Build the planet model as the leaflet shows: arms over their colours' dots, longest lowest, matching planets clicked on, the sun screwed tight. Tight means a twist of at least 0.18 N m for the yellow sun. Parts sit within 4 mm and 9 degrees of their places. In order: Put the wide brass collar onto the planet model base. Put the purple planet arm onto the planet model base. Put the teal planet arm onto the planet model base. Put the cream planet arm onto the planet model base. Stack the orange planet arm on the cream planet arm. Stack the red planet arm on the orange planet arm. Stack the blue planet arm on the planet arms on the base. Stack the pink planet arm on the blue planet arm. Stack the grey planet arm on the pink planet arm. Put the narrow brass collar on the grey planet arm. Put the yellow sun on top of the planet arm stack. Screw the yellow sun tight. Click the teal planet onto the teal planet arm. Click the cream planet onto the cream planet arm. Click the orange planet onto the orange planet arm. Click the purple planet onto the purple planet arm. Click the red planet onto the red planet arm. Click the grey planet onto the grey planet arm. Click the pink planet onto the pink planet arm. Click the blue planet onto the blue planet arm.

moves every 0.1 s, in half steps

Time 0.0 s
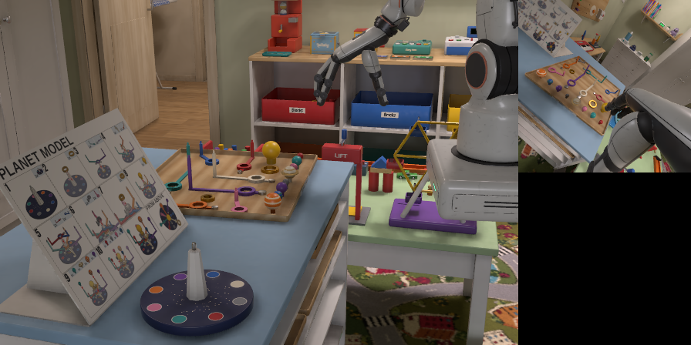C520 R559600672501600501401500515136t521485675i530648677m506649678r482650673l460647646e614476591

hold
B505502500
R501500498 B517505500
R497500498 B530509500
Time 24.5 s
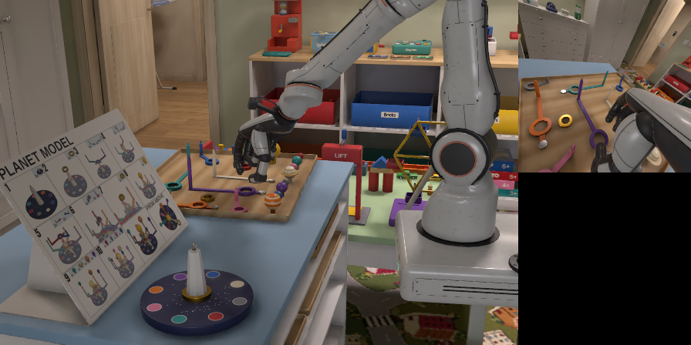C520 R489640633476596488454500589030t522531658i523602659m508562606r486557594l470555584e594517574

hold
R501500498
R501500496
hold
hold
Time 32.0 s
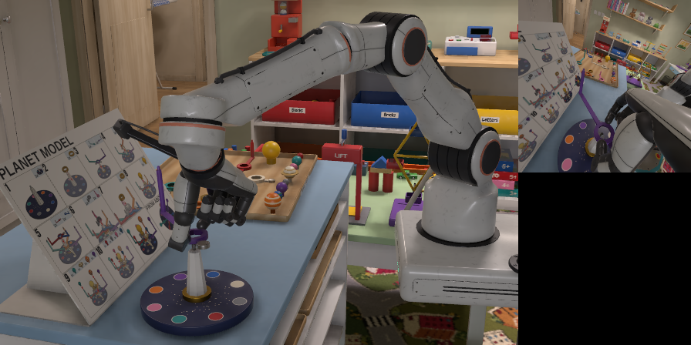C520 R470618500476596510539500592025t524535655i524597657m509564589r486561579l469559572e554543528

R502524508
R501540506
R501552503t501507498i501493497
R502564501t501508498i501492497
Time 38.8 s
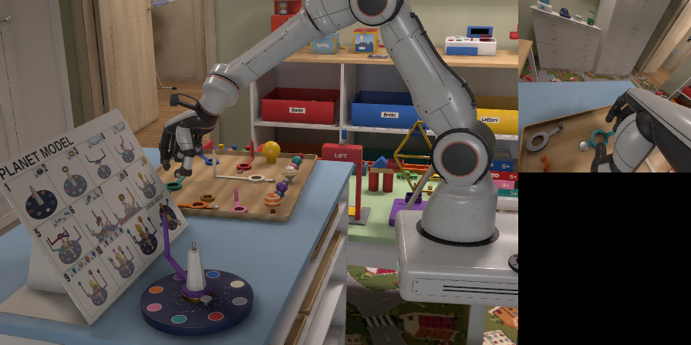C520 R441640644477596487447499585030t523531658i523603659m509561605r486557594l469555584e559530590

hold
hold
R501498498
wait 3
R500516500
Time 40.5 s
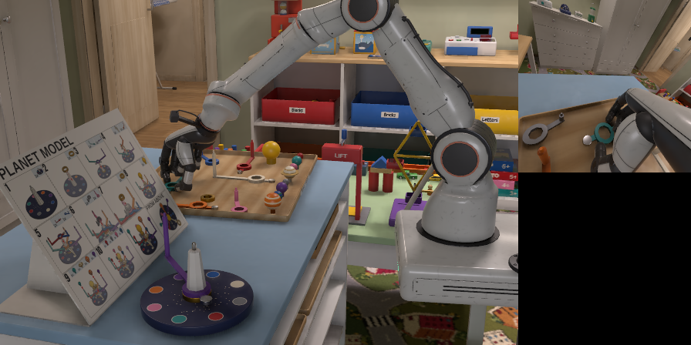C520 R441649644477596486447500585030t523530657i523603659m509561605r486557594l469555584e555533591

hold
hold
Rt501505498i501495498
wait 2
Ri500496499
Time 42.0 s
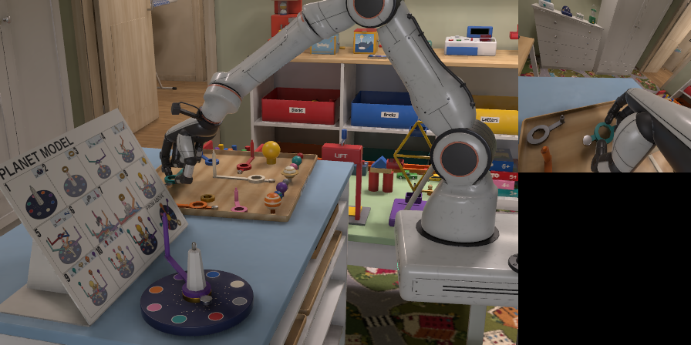C520 R443643643478597486445500584021t524535655i525595656m509561595r486557585l470558577e559530590

R543432469500478500500t500506498m500500496r500501496l500501497
R549432464500474500500t500508498i501492498m500501497r500501496l500501497
R551430457500470500500t501509497i502491497m500502498
R552430456498470499500t501511497i502489497m500502498r499502498
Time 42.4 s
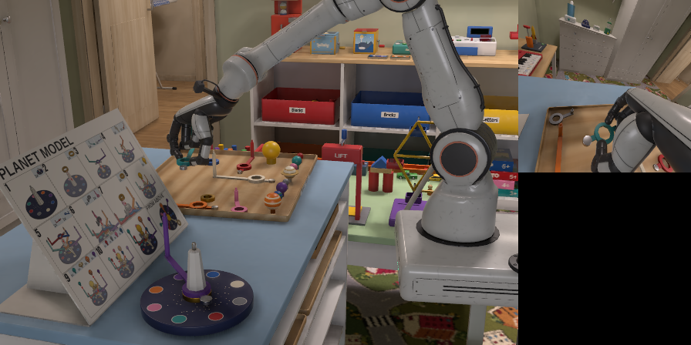C520 R451631636480597484433498574022t523535655i524595657m509562591r486558581l469559573e574522584

R558422455498470499500t502512496i502489496m500502498
R560418452496468499500t501513496i501488496r499502499
R558420448496464499500r500502499
R556424444498462499500t501513496
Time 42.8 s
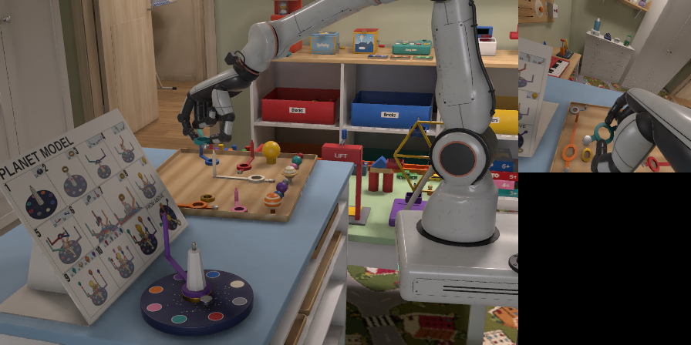C520 R464614626484597480418498557023t524535655i524595657m509564589r485560580l469559573e590517577

R547432428498456499500
R537442414497450498500
R521464403497446498500
R508478396497444498500
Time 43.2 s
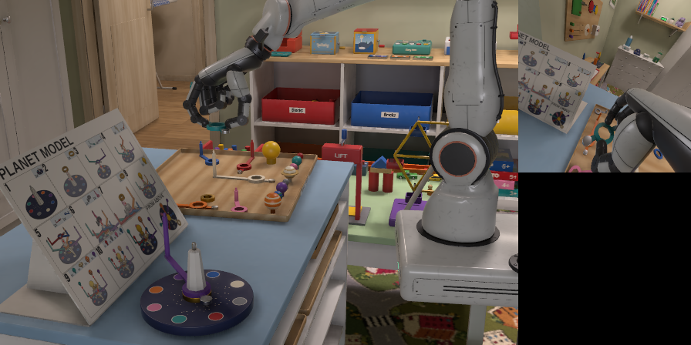C520 R474601607493597477403498522023t524535655i524594657m509564589r486561579l469559572e600516572

R500488391497442498500
R496492390497442498500
R494496392497444498500
R494496392496446499500
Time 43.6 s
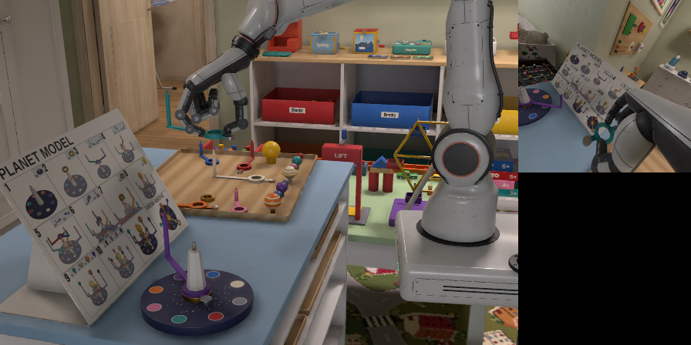C520 R474599586503597477401500485023t524535655i524594657m509564589r486561579l469559572e596516573

R497494388496444499500
R497494391496446499500
R497496388496446499500
R496496390496446499500
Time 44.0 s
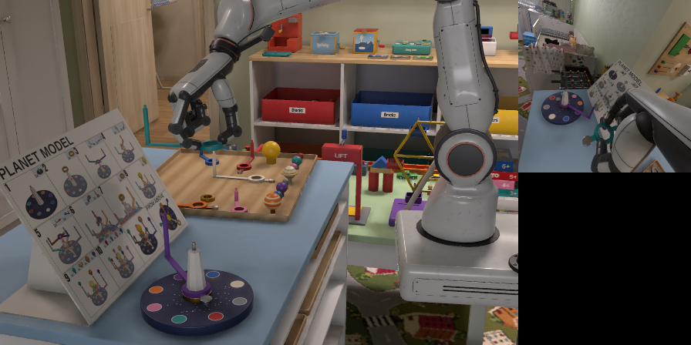C520 R473598559514597480419500442023t524535655i524594657m509564589r486561579l469559572e586518574

R497496388497444501500
R497496391497444501500
R498500394497444498500
R497506406497446498500
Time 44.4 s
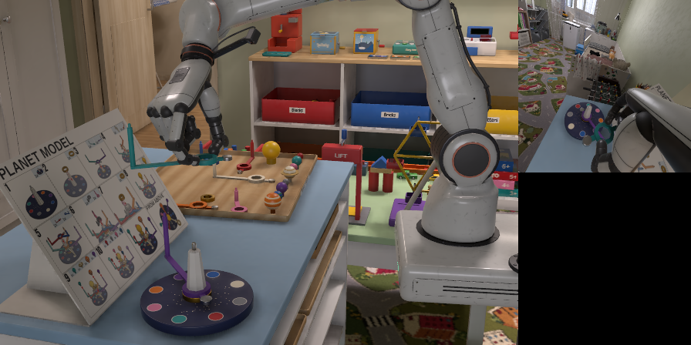C520 R472598536522597489450501413023t524535655i524594657m509564589r486561579l469559572e572521571

R496512415497448501500
R497518420497446501500
R498522428497446498500
R498526433498446499500
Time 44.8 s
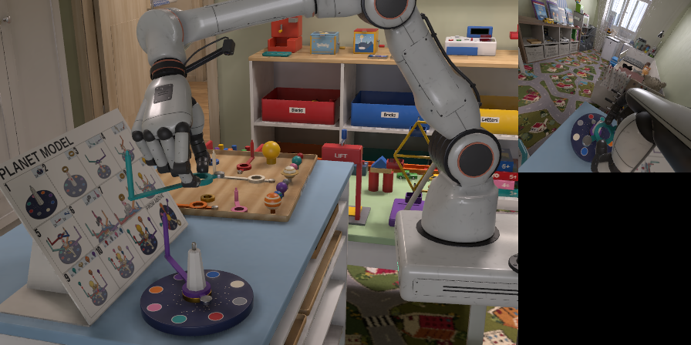C520 R471602519525597498490501401023t524535655i524594657m509564589r486561579l469559572e556530565

R497528437498446499500
R499530438498446499500
R499536441499448497500
R499542441499450497500
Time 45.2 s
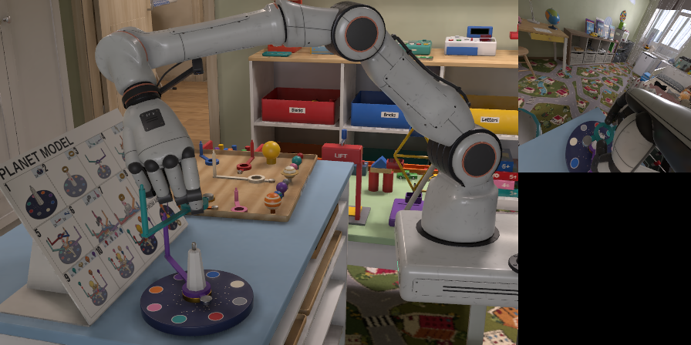C520 R470607507524597507526501403023t524535655i524594657m509564589r486561579l469559572e540543555

R498550460500464500500
R501550481500482500500
R503532495498494499500
hold
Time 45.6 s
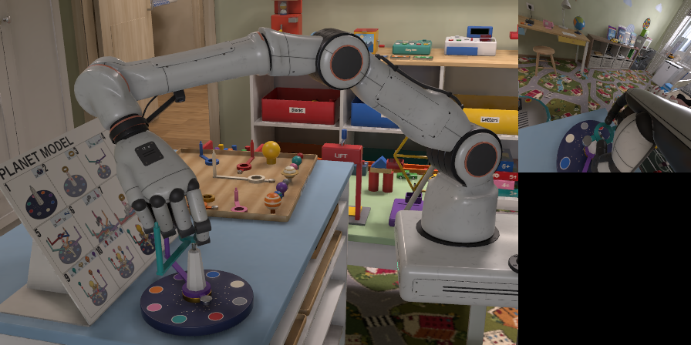C520 R470618500522597513547500412023t524535655i524594657m509564589r486561579l469559572e534553549

R501498503500500500500t502512496i502489495
Rt502508497i501493497l500501499
Rt502506498i501495498
Rt501506498
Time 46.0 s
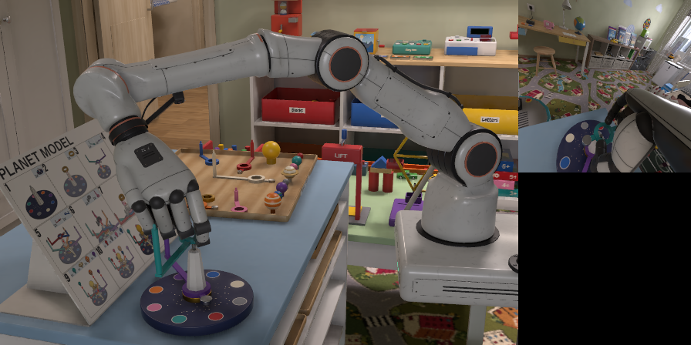C520 R470618500523597513548500412023t525535655i524595657m509564589r486561579l469560572e533553549

hold
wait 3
R503498502
hold
hold
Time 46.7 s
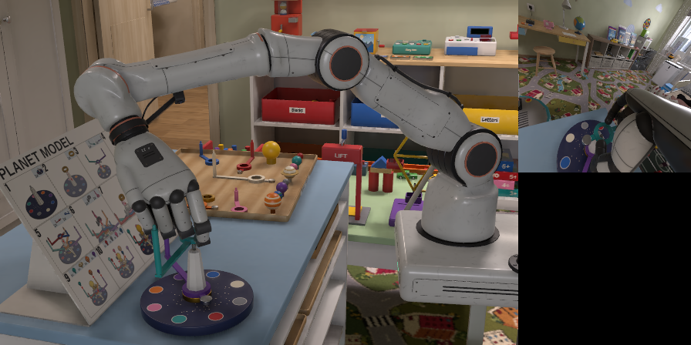C520 R470618500522597513547500412023t525535655i524595657m509564589r486561579l469560572e534553549

R502508504
R503520507
R502536504
R502548501
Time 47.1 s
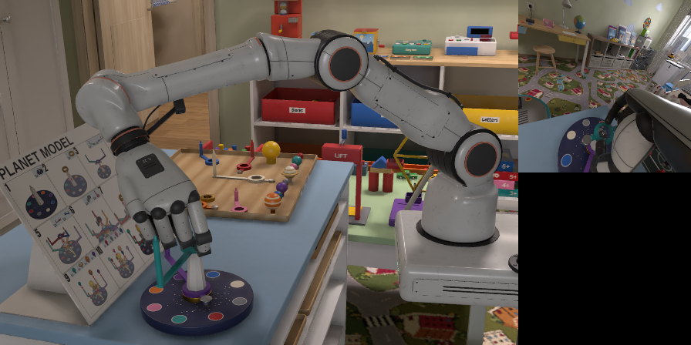C520 R470625501523597513547500412023t525535655i524595657m509564589r486561579l469560572e533553549

R502558501
R501560503t500507498i501493498l501499501
R501554503499502502500t500509498i501492497
R502540501t500510497i501491496
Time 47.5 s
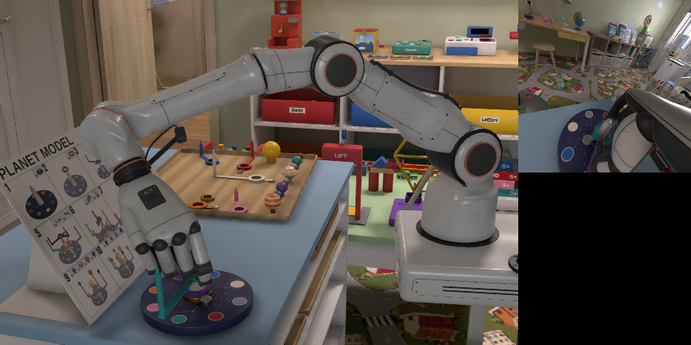C520 R470638501523596513547500412023t524535655i524595657m509564589r486561579l469559572e532556548

R503528502t501511497i502490496
R502518501t501512496i502488495
R501508503t501513496
R501502503
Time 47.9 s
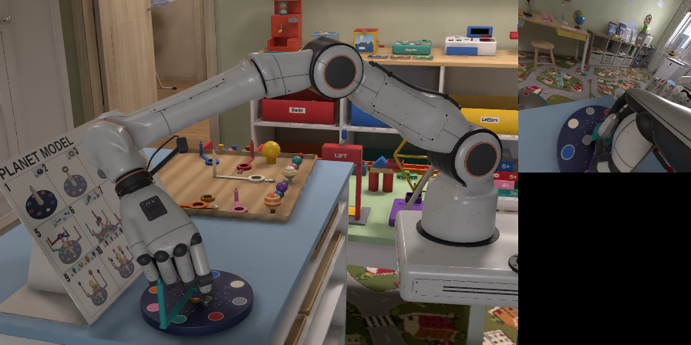C520 R470641500523597512547500412023t524535655i524595657m509564589r486561579l469559572e531557548

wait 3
Rt500506498i501494498
Rt500499500i500499500
Ri500501500
Rt500498500i500501500
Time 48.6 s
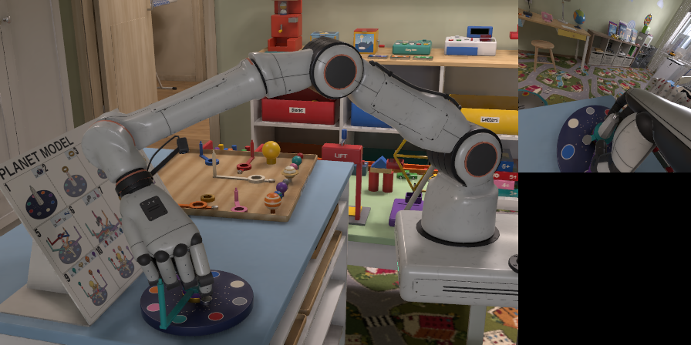C520 R470641501522597512547500412024t524534655i524596657m509564589r486561579l469559572e531556548

Rt500498500i500502500
Rt500497500i500502500
Rt499496503i499506502m500498506r500498505l501498504
Rt499498503i499506503m500499508l500498504
Rt499499502i499504502m500499508r500497509l501498508
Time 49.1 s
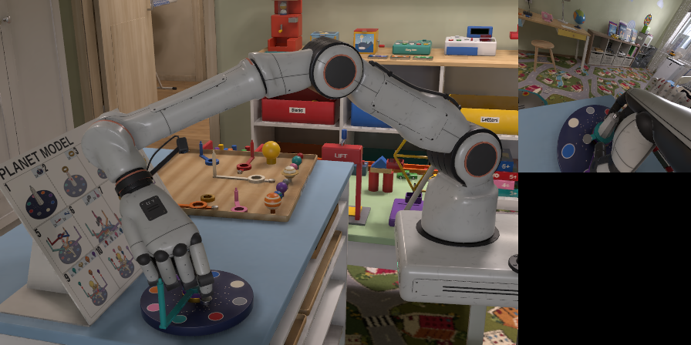C520 R469641501522597512547500412031t524530657i523602658m509563592r486560582l469558575e531557548

Ri499500500m500500509r500499506
Rm500499508r500500505l500500504
Ri500499500r500500503l500500502
R503490502r500500503l500500502
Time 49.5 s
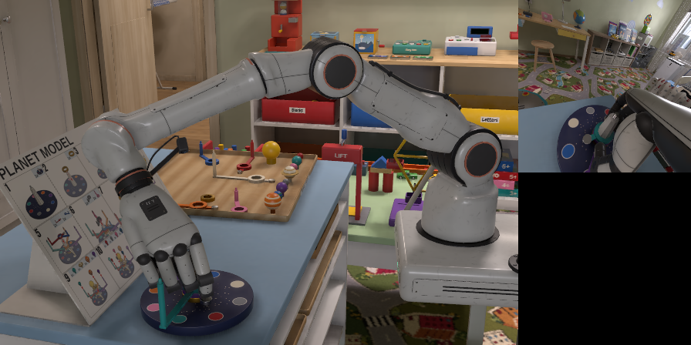C520 R470641501522597512547500412031t523530658i523603659m509562604r486558590l469557582e531557548

R503478502m500500501
R502460501r500499502l501499502
R502444501
R502426504
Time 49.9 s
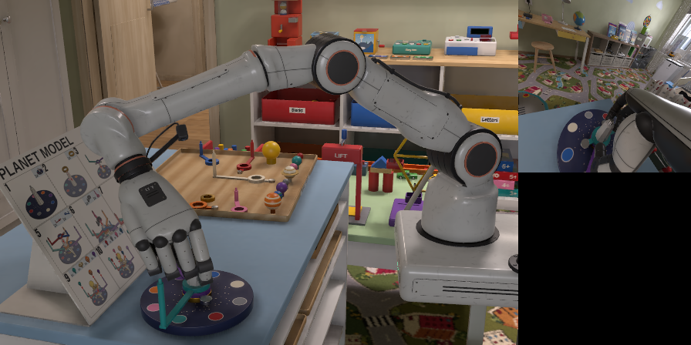C520 R470634501522597512547500412031t523530658i523603659m509562605r486557593l470555584e533554549

R504406508
R507410529500504500500
R512442564501510498500
R516474593501514498500
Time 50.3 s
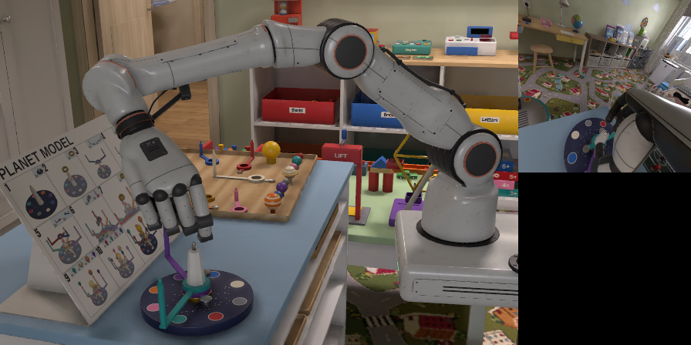C520 R470618505522597511545501411031t523530658i523603659m509562605r486557593l470555584e537547553

R518500605501514498500
R518514607501514498500
R517518606501514498500
R517516609501516498500
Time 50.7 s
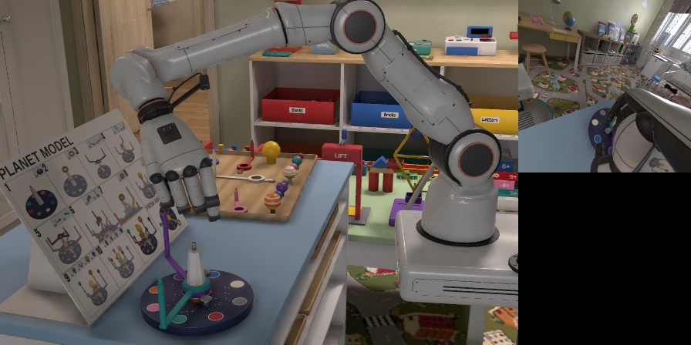C520 R474619530523597508533500406031t523530658i523603659m509562605r486557593l470555584e544538564

R518516607501516498500
R520518606501514498500
R519518610501514498500
R517516609503514499500
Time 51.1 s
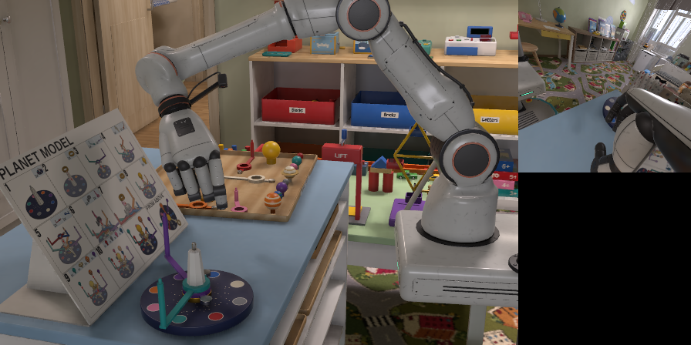C520 R478622550524597505523499403031t523530658i523603659m509562605r486557593l470555584e549534574

R518516607503514499500
R518518607503514499500
R518518607501514498500
R518518607501516498500
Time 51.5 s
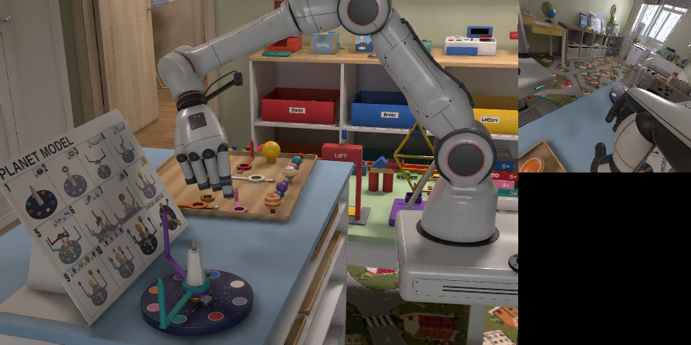C520 R482626573525597503512500401031t523530658i523603659m509562605r486557593l470555584e552533583

R518518605503516499500
R520518606503514499500
R520516606503514499500
R518516605502514501500
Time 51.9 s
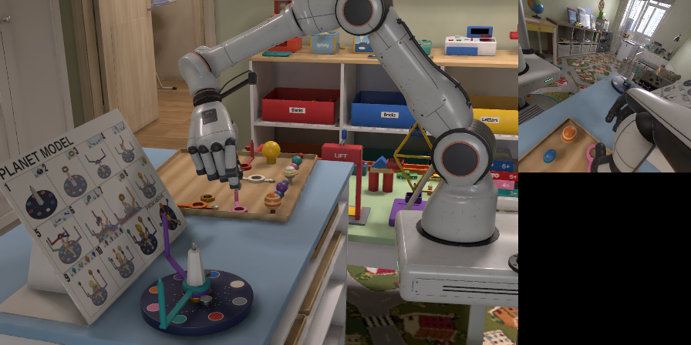C520 R486630596525597499500499400031t523530658i523603659m509562605r486557593l470555584e553535593

R518518605502514501500
R519518603503514499500
R518518605503514499500
R517516602503514499500
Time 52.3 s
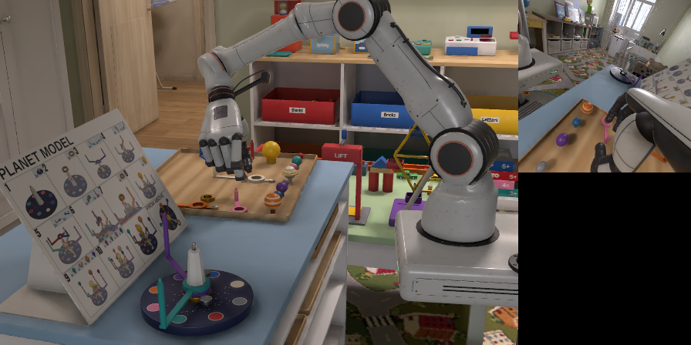C520 R489634619525597496488499401031t523530658i523603659m509562605r486557593l470555584e553539604

R519516603503514499500
R518516605503514499500
R518516597502514501500
R514516585502512501500
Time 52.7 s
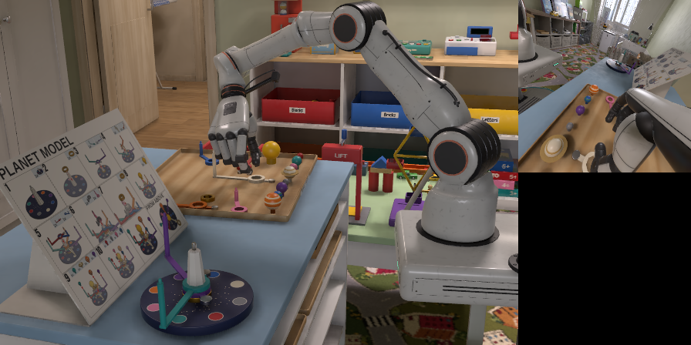C520 R494638645524597493476499403031t523530658i523603659m509562605r486557593l470555584e553547616

R512512564503508499500
R507506539503504499500
R503500517
hold
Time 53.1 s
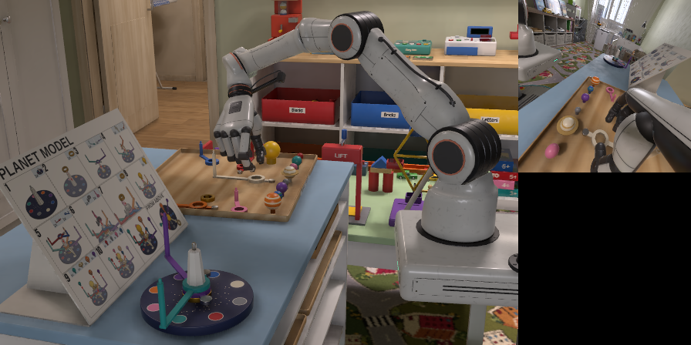C520 R495640655524597492471499404031t523530658i523603659m509562605r486557593l470555584e553552621

hold
hold
R501498498
hold
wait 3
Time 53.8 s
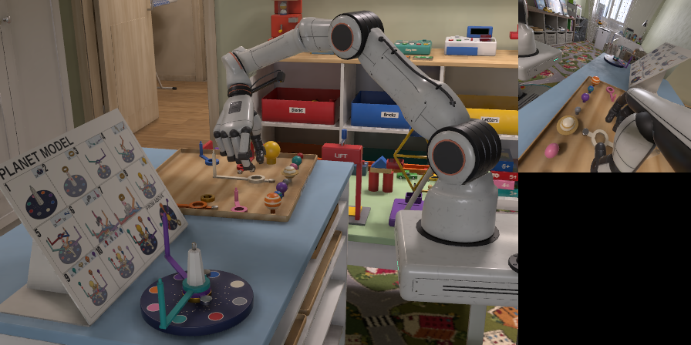C520 R495640655524597493471500404031t523530658i523603659m509562605r486557593l470555584e553552621

R501498496
hold
hold
hold
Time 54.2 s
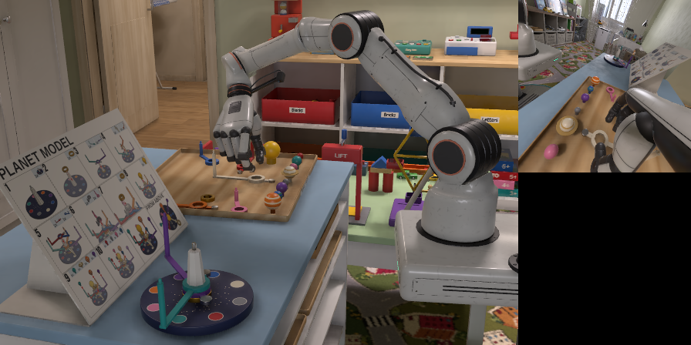C520 R495640654524597493471500404031t523530658i523603659m509562605r486557593l470555584e553552621

R501516498500502500500
R499532497
R499536497
R499530497
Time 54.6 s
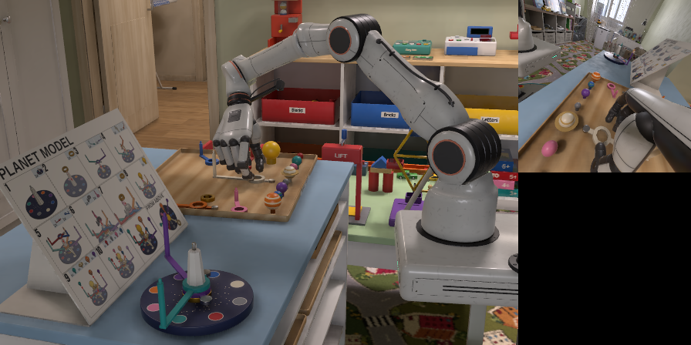C520 R495647654525597492471500404031t523530658i523603659m509562605r486557593l470555584e552553622

R501522498
R501518498
R501510498
hold
Rt499501501
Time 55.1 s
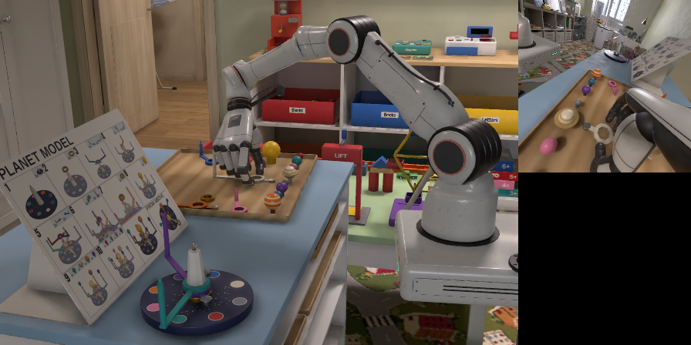C520 R495649654524597493471500404031t524530657i523602659m509562605r486557593l470555584e551554622

hold
Rt498501501
hold
hold
Rt500506497i501495497
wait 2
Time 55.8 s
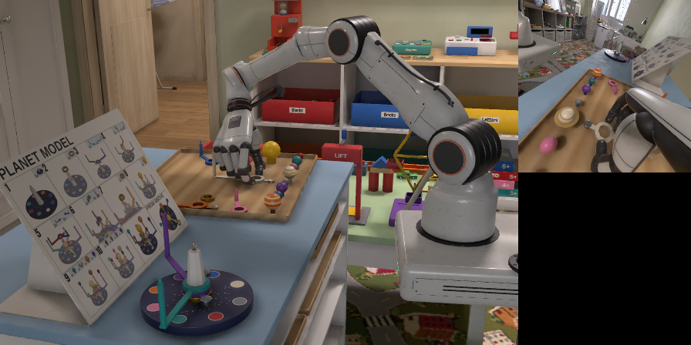C520 R495650654524597493471500404024t524534655i524598657m509562605r486557593l470555584e551555622

Ri501495500
Rt499497501
R503498499500502500500t500501500i501496500
R503500499t501506498i501494497m500500497r500500497l500501497
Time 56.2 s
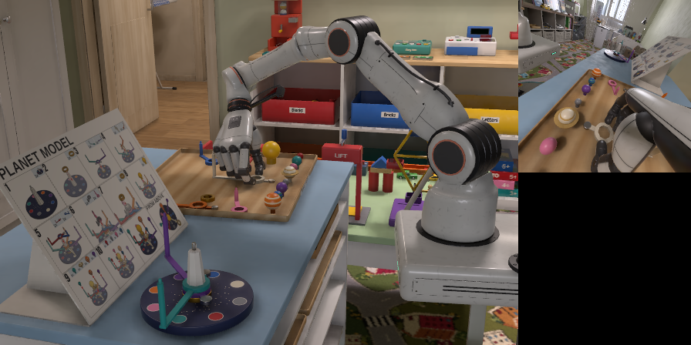C520 R495650654524597493470500405023t523534655i524595657m509562605r486557593l470555584e551555622

R503500499500500500500t501512497i501490496m500499495r500500496l501500496
R501492498t501512497i501489496r500500496l501501496
R501478498t501513497i502488496m500500495r500500496l501501496
R501462496m500500495r500500496
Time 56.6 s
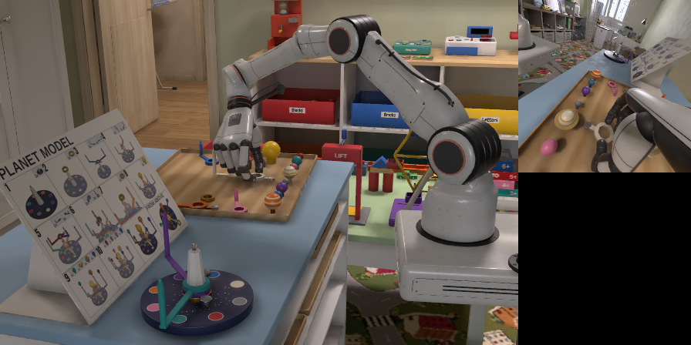C520 R495648654524597492470500405020t524536655i524594656m509561599r486557588l470557579e552554622

R501448491500502500500t501509497i501492497m500500496r500501496l500501497
R498438474500506500500t501506498i501495499m500500496r500501496l500501497
R492434451500512500500t501507498i501494498m500500496r500501496l500501497
R490426433500518500500t501508498i501493498m500500496r499501496l500501497
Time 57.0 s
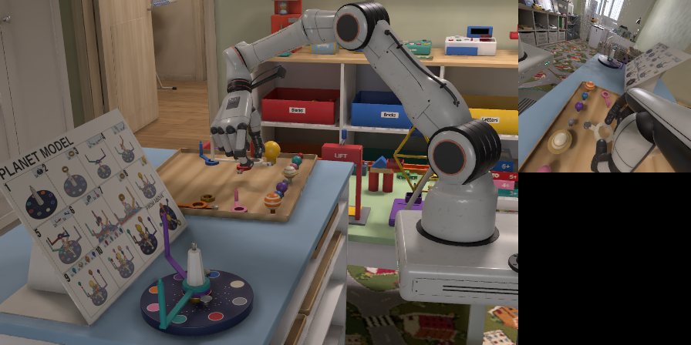C520 R493634646523597491464500407021t524536655i524594657m509561593r486558583l470558575e555546617

R490422423498520499500t501509497i501491497m500501497l500501497
R490422423498520499500t501511496i502490496m500502498r499502498l500501498
R490424423500520500500t501512496i502489496m500502498
R490424420499524502500t501513495i502488495m500502498r500502499
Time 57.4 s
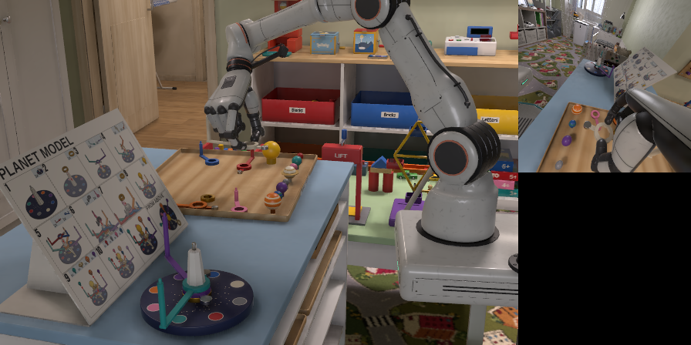C520 R491618629522597488449501414021t524536655i524594657m509563590r486560580l469559573e563533605

R489428417497526501500t501513496r500502499
R487438413497532501500
R484450407499540502500
R484464404499548502500
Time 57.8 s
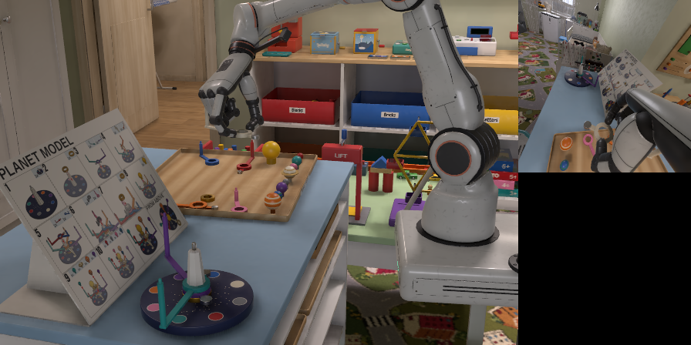C520 R487606610519597483428501430022t524536655i524594656m509564589r486561580l469559572e575523591

R482478403499552502500
R483488405498554503500
R483494408499554504500
R483496415501552503500
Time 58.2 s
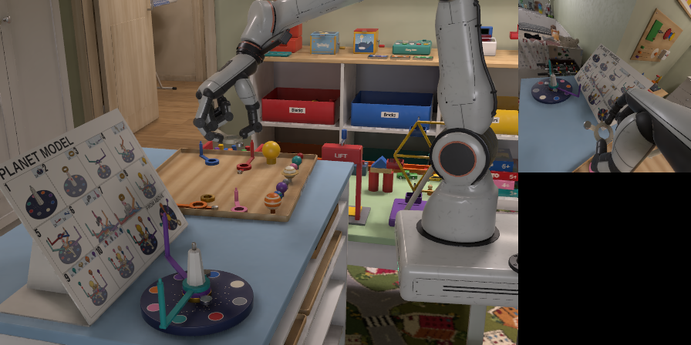C520 R482604589510597476407501464022t524536655i524594656m509564589r486561580l469559572e591517576

R485496417501552503500
R486498422499548504500
R489498432501542503500
R489498439502538501500
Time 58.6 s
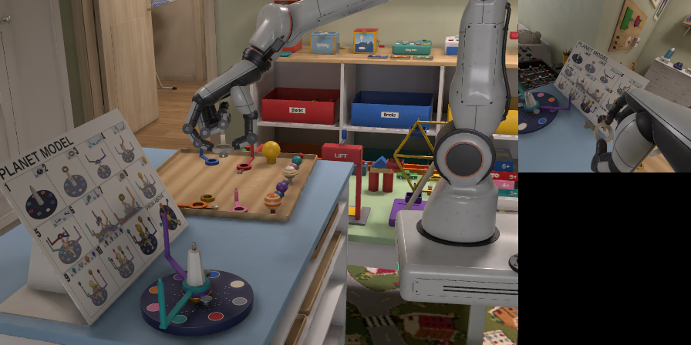C520 R479604574503596474400501494022t524536655i524594656m509564589r486561580l469559572e605516569

R488498443501534503500
R489498449501530503500
R491498453502526501500
R491498453502526501500
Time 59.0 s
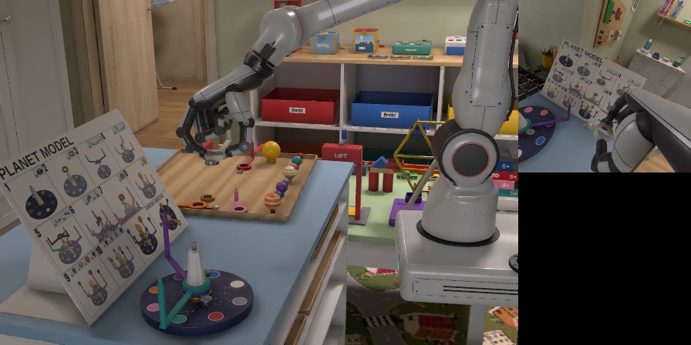C520 R476604563496597475402501518022t524536655i524594656m509564589r486561580l469559572e611516569

R492500455502526501500
R492500455499526502500
R493498454499526502500
R493498454500526500500
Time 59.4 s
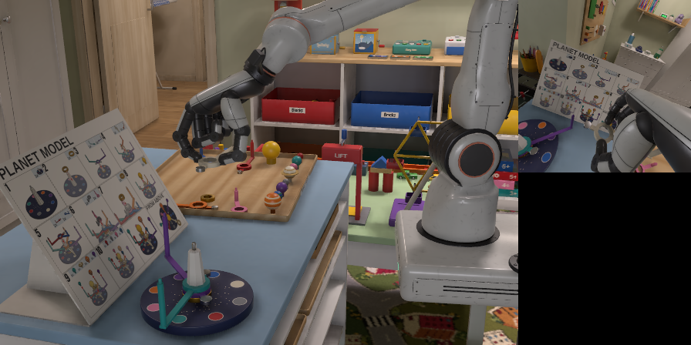C520 R473604551489597477408499539022t524536655i524594656m509564589r486561580l469559572e611516571

R491500450500528500500
R489504439500532500500
R491504428500536500500
R492506417500538500500
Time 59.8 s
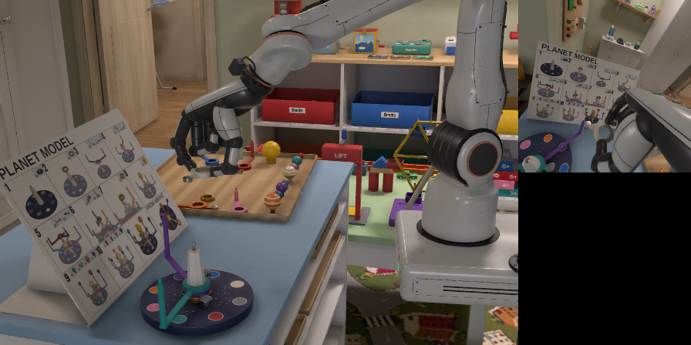C520 R471604537483597480421499562022t524536655i524594656m509564589r486561580l469559572e604516571

R494510403500540500500
R498518397498538499500
R502522392499534497500
R504526396499530497500
